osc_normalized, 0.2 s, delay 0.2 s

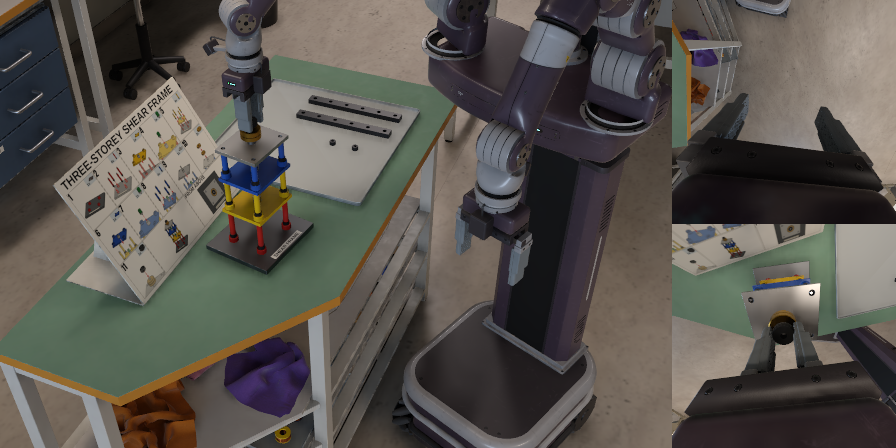R 472 -359 1089, 0 0 -100, -96 -29 0, 29. L 462 214 1075, 0 0 -100, 0 100 0, 94. Base. Camera 1354 777 2031, -53 -55 -65, -70 71 -2

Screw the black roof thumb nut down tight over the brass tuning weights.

[0.005, 0.000, -0.001, -0.001, 0.000, -0.648, 0.52, 0.000, 0.000, 0.000, 0.000, 0.000, 0.000, -1.00, 0.000, 0.000, 0.000]
